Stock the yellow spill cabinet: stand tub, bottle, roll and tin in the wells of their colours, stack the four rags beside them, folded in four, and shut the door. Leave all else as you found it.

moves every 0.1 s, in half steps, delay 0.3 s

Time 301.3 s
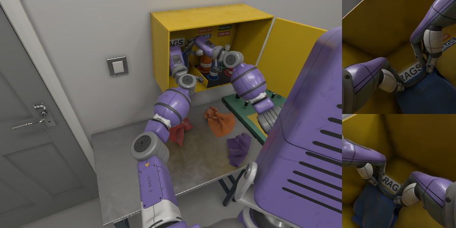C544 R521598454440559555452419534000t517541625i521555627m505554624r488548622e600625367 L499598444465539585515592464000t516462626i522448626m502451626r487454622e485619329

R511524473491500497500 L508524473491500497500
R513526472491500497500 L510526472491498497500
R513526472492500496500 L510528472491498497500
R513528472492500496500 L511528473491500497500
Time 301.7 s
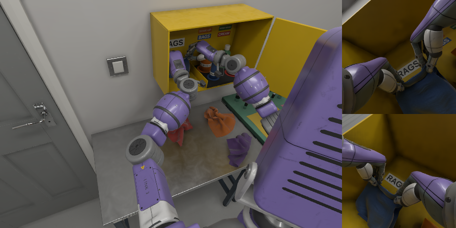C544 R523603448442563552450422538000t517540625i521555627m505554624r488548622e605628366 L501602439466544583517590459000t516462626i522448626m502451626r487454622e481622327

R513528472492498496500 L508528473492500496500
R511528473491498497500 L508526473492500496500
R512528475491500497500 L508528473491500497500e487512492
R512526475492500496500 L509528474492500498500e488510493
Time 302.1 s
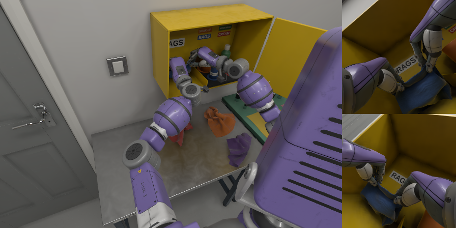C544 R525608443443567548448425542000t517540625i521555627m505554624r488548622e610632364 L504608434467549581519587454000t516462626i522448626m502451626r487454622e479626326

R510526476492500496500 L508526476493498497500
R510526476492500496500 L509526477493498497500
R512526478493500497500 L507524478493500497500
R510526479493500497500 L507524478493500497500
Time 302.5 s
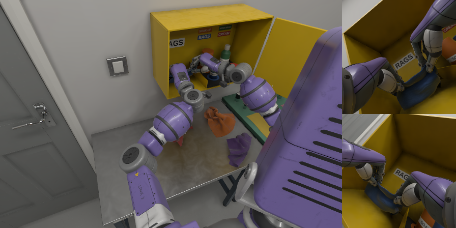C544 R528613437445571544447429546000t517541625i521555627m505554624r488548622e614635362 L506613428468554578520584450000t516462626i522448626m502450626r487454622e476628324

R510526479493500497500 L507526478493500497500
R508524480493500497500e522504490 L505524479493498497500
R508526480493500497500 L507524481493498497500
R509524482493498497500 L507522481493500497500
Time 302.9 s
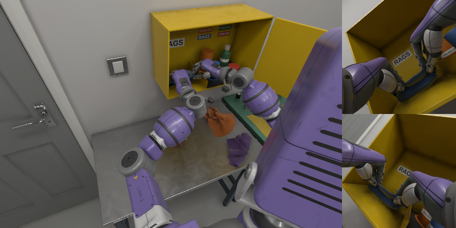C544 R530618433446573541446432549000t517541625i521555627m505554624r488548622e618637360 L508618424469558576522582447000t516462626i522448626m502450626r487454622e475632323

R507518488 L504518488494500499500
hold
hold
hold
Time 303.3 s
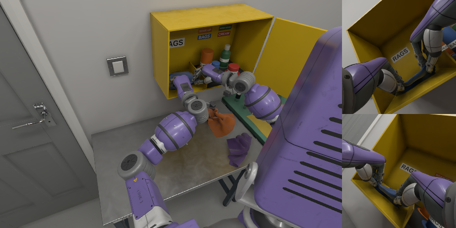C544 R531622429447575538444435551000t517541625i521555627m505554624r488548622e621638358 L509622420470561573523579443000t516462626i522448626m502450626r487454622e475634321

hold
Rt503538479i498474487m500493496r500501500 Lt505460479i497523489m503511494r500498500
Rt501519491i499490496m499501499r499508500 Lt502479490i498509495m502501497r500492500
Rt499496498i500505498m499509501r500513500 Lt500502498i499490500m501488500r499480502
Rt498486499i500513499m499512501r500516500 Lt500511499i500490499m501485500r499479502
Rt498484500i500512499m500511502r501511499 Lt499514500i500485499m502485500r500487500
Ri500508500m500506501r500507500 Li500490500m502492500r501497498
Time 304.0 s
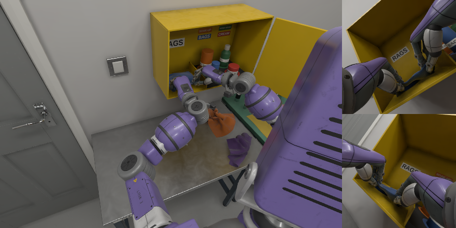C544 R531623429447576538444435551000t517541625i521557627m504556624r487552622e621638358 L509623420470561573523579443000t515462625i521447626m502448626r487449622e475634321

R499500498t500496500i500501499m500501500r500503500 Lt500504500i500495500m501497500
Ri500498500 Li500501500
Rt500501500 Lt500499500m500501500
Ri500499500 Li500501500m500501500
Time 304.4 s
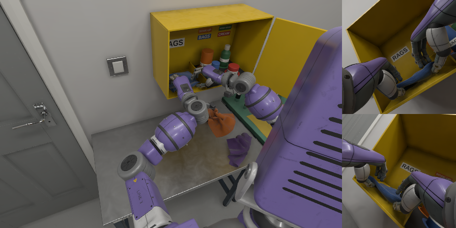C544 R531623429447576538444435552026t515526624i521568626m504567626r488566622e622638358 L509623420470562573523579443026t515473624i521432625m504433625r487433622e475634321

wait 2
R503498491 L505498489
R508494480 L508494480
R512492475499502498500 L509492474e492498498
R512492475 L509490474499500498500
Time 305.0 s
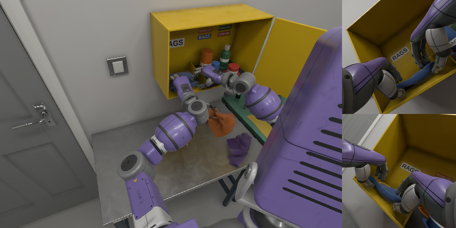C544 R531623428447576538444435551024t515527624i521566625m504566625r487567622e622638358 L509623419470562573523579443024t515473624i521434625m504434625r487434622e475634321

R512490475499500498500 L508490473498502497500
R514486474496500498500 L507486471495502496500
R517482472493500497500 L505484468491502494500
R520478469491502497500 L505478465490504492500
